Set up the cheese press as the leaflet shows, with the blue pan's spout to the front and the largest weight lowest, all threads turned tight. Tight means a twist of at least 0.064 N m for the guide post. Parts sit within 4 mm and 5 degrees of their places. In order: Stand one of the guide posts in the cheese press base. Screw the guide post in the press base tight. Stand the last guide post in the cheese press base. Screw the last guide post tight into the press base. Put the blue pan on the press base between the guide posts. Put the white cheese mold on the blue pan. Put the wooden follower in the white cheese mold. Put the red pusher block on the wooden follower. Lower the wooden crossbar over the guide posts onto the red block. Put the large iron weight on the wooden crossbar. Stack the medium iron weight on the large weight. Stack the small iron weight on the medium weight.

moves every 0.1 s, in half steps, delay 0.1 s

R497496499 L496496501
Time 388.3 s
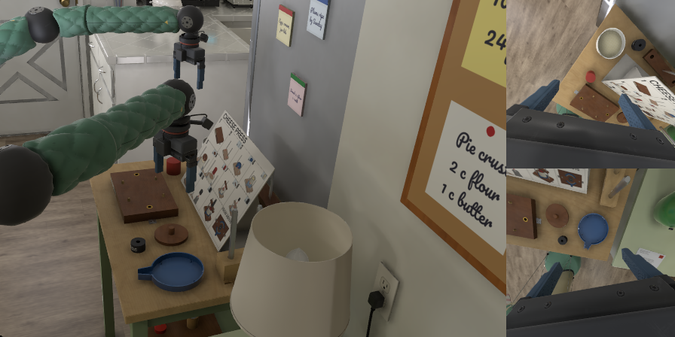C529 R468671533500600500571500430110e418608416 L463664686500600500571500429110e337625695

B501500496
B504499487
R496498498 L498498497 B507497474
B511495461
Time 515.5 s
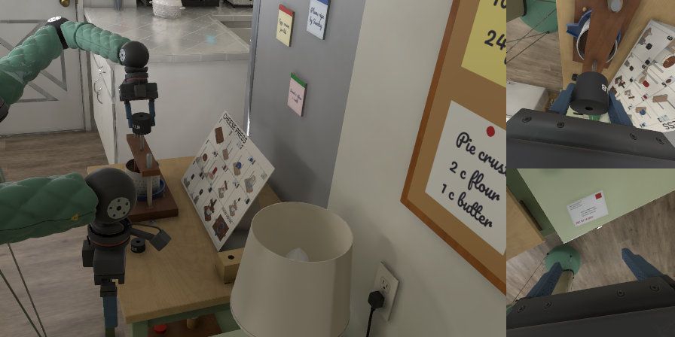C529 R453671427500600500515500401110e344608363 L434683623516588456594500535057e339645739

L497558502e504514499
L496550501
L497536502
L497520502
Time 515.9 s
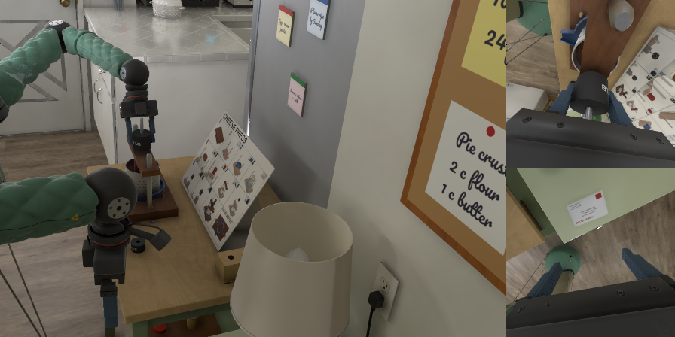C529 R454671427500600500515500401110e344609363 L434695623516588456594500535057e339648740

L498506501
hold
hold
hold
L498494501
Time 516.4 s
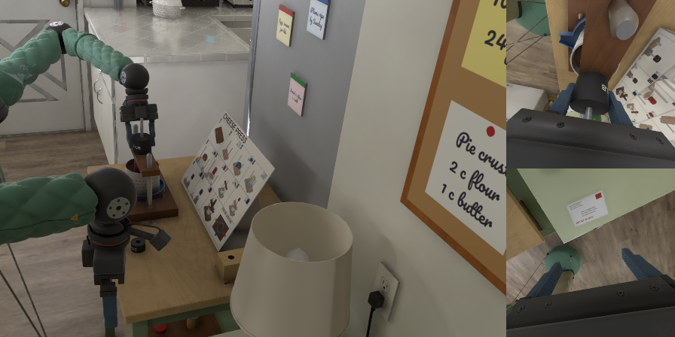C529 R454671427500600500515500401110e344608363 L434697623516588456594500535057e339649740

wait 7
L497498499500500500521
hold
hold
hold
hold
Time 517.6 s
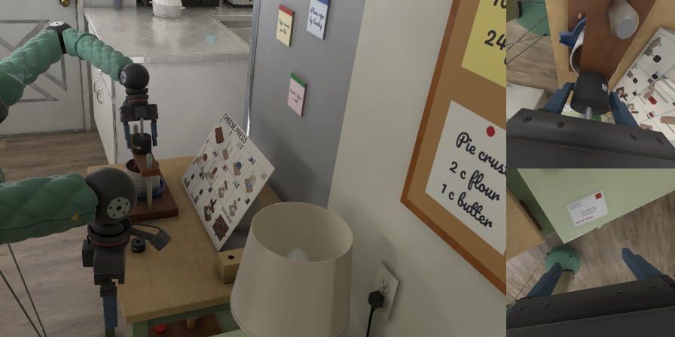C529 R453671427500600500515500401110e344608363 L434697623516588456594500535078e339649740

hold
L497492502
L497468502
L498440501
L501408502
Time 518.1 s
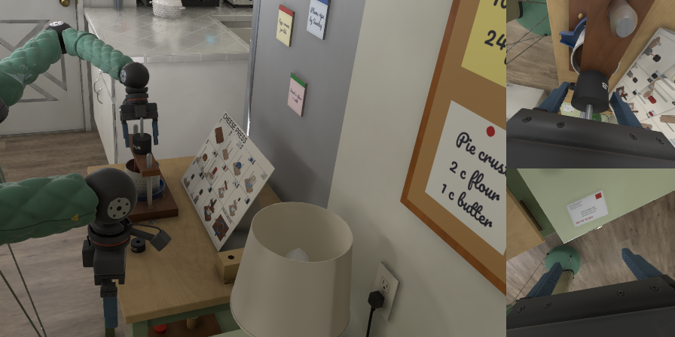C529 R454671427500600500515500401110e344608363 L434692623516588456594500535078e339647739

L505386504e513464494
L522380514500496500500e518456490
L544390528500492500500e525458487
L571416543500490500500e533466487
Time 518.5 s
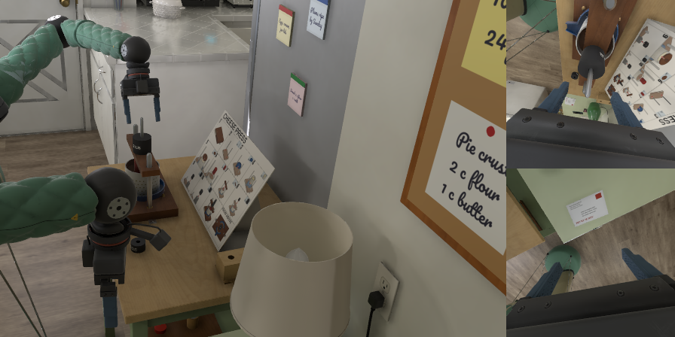C529 R453671427500600500515500401110e344608363 L437670625517588457593500537078e341640738

L592440556500488500496
L604468562500486500500
L606488566499484498500
L607502567501484497500e544490487
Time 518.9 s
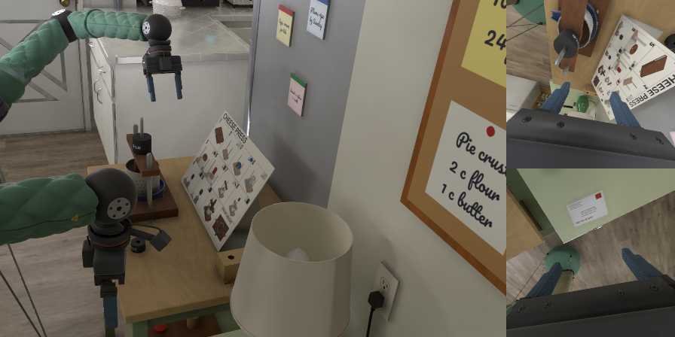C529 R454672427500600500515500401110e344609363 L457659637520588458589501545074e349636736

L608508569502484499500e546486485
L607512567502484499500e554490483
L609518566502484499500e558498482
L609520566501484497500e560494478
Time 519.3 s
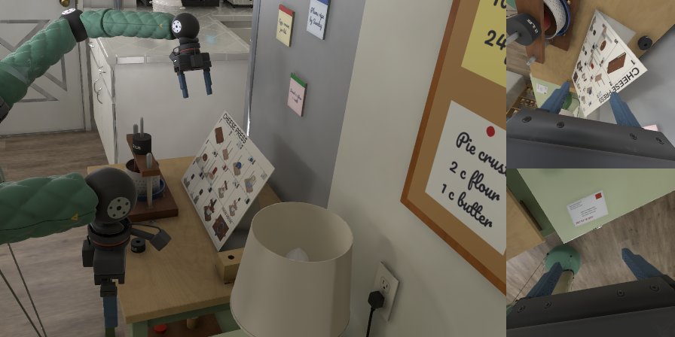C529 R453671427500600500515500401110e344608363 L480661651525588461584501555074e359634732

L609524566501484497500
L604530567501484497500
L600544564500484500500
L593562557500486500500e565514475
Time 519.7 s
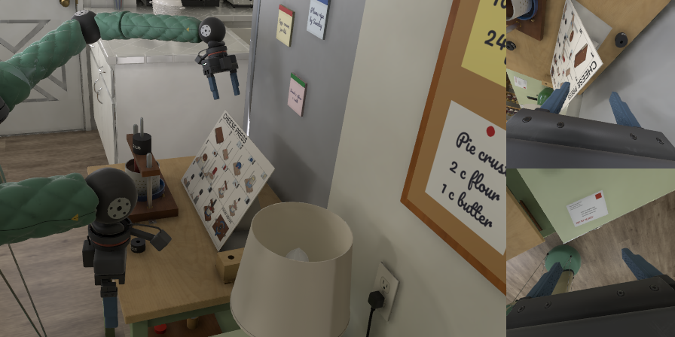C529 R454671427500600500515500401110e344609363 L503667665530588463577500564074e371635728

L580580549502488499500e557518477
L561602538502490499500e549532483
L537614526501492497500e533540492
L516626513e522544497
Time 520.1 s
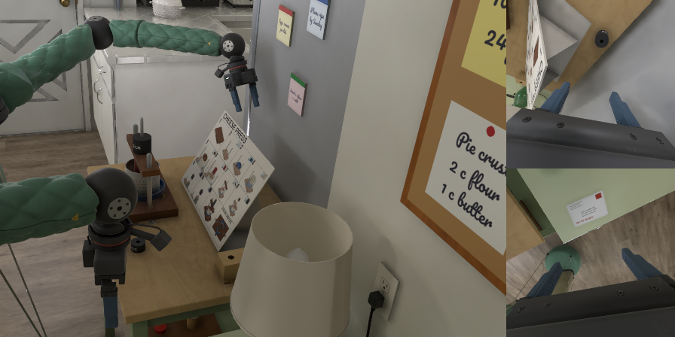C529 R454672427500600500515500401110e344609363 L519685674532588466572501570074e379640725

L502626506e519546499
L497624502e516546499
L496622501
L497606499
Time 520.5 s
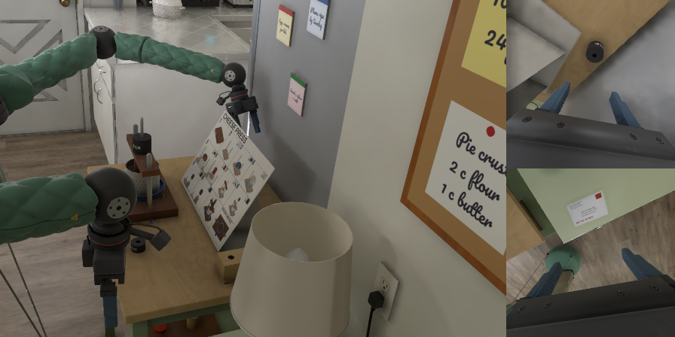C529 R453671427500600500515500401110e343609363 L520712675533588466571500570074e380649726

L499584498
L498562501
L498542501
L496518501
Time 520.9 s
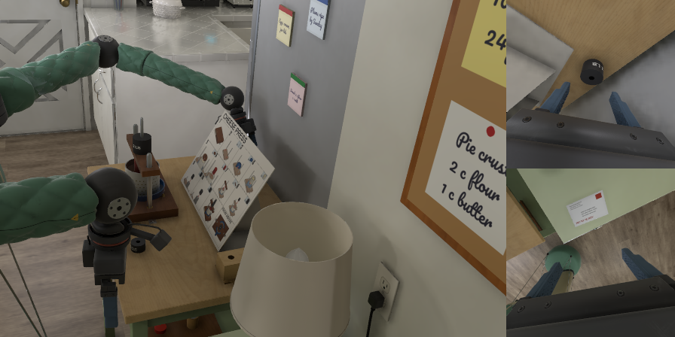C529 R454671427500600500515500401110e343609363 L520729675533588466571500570074e382655726

hold
L498496501
hold
L500500500
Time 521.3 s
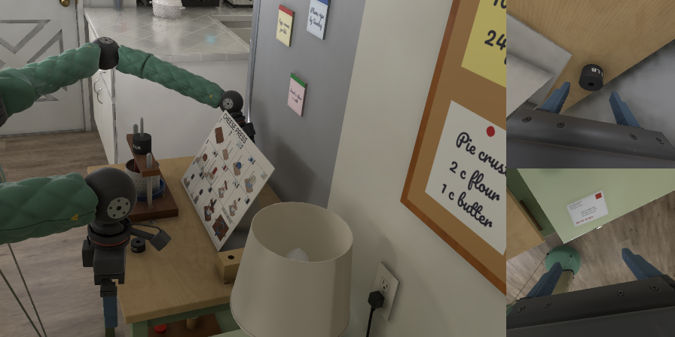C529 R453671427500600500515500401110e344609363 L520730675533588466571500570074e382655726

L502514496
L504530492e527510486
L506542491e530510484
L506542491501500502500e532514483
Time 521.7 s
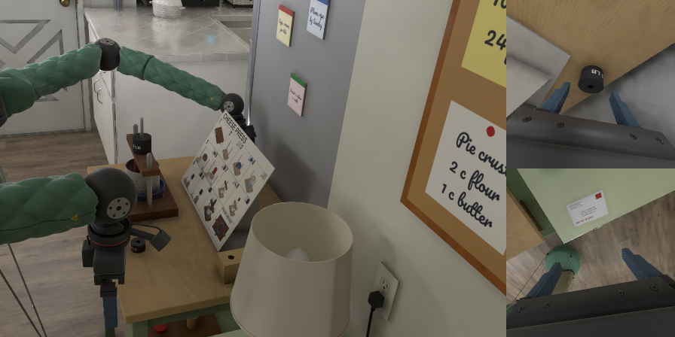C529 R453671427500600500515500401110e344608363 L521735674533588466571500570074e384656725

L506536491e524520486
L503522493502502499460e519516489
L501510497502500499460
L500498500500500500460
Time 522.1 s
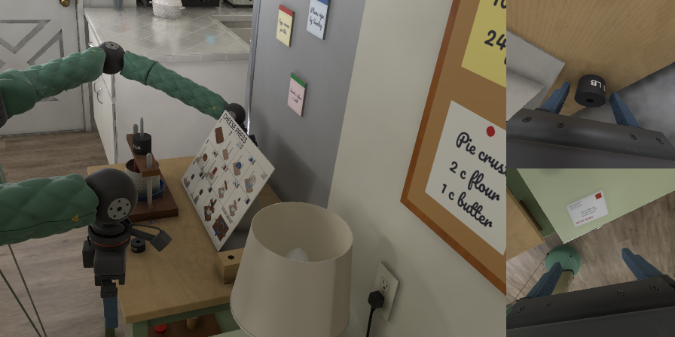C529 R454671427500600500515500401110e343608363 L523742672533589467572500570074e387658723

L496500501500500500460
L498498501499500498460
L498498501500500500490
L498492501500500500490
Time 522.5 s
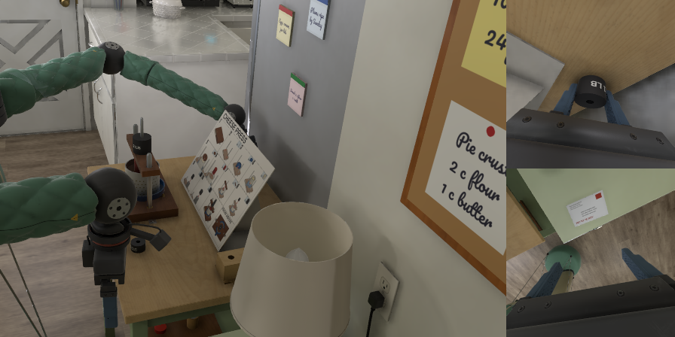C529 R453671427500600500515500401110e344608363 L523742672533589467571500570049e387658723

L497472502499500498490
L493448505
L486430512500500500500
L483420514
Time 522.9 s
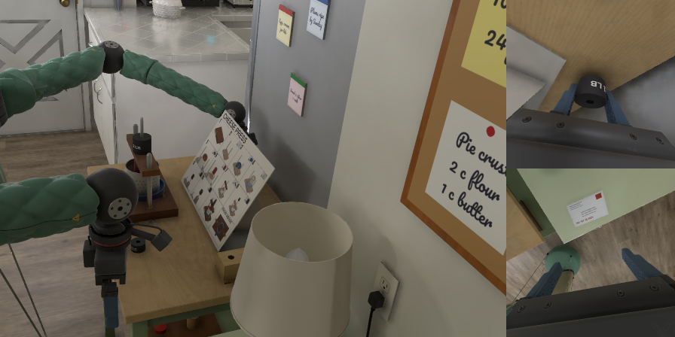C529 R454671427500600500515500401110e343608363 L522736673533588467571500570049e384656725

L486406512e494470502
L493394505e496462498
L497380502e499462496
L498374501e503462493
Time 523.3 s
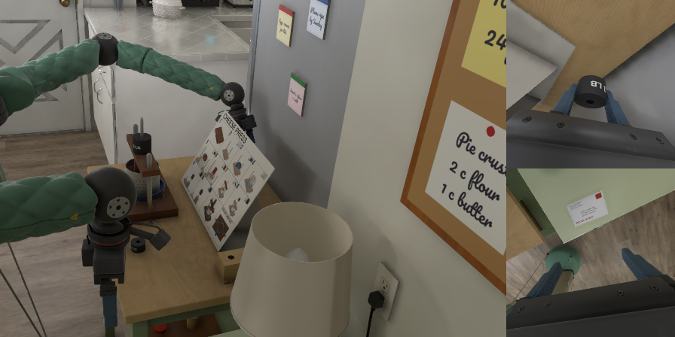C529 R453671427500600500515500401110e343609363 L520717675533589467571500570049e380648726

L498368501e506460491
L495366496e503458491
L483374492500502500500e500462493
L469378483500504500500e492462496
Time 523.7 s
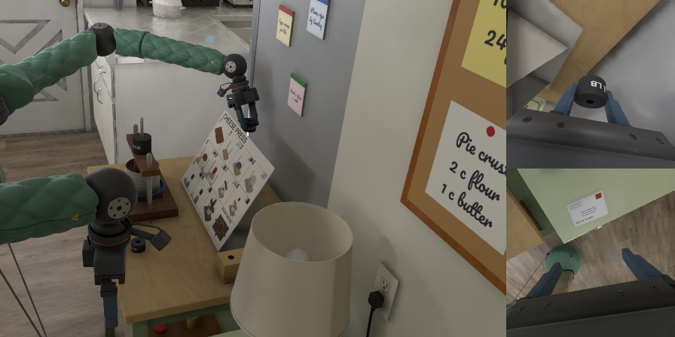C529 R454671427500600500515500401110e343608363 L520690675533589467571500570049e378639726

L445392470499508498500e476468504
L423408456499510498500
L406428448500512500500
L397446442500514500500
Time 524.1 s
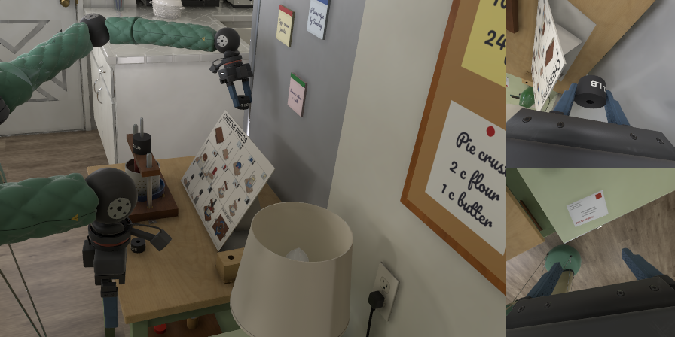C529 R453671427500600500515500401110e343609363 L507670667531588465575499566049e369634728

L395464439498516501500e458500517
L390474435498516501500e455498516
L389480438498516501500e457502515
L388482436500516500500e461510514
